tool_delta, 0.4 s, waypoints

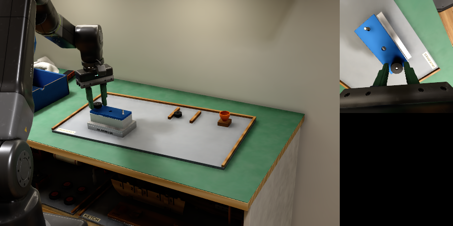R -261 631 1360, 0 100 0, -86 0 -51, 34. Camera 720, -2 44 90, 100 4 0

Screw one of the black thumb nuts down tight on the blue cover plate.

R500500500500500396500
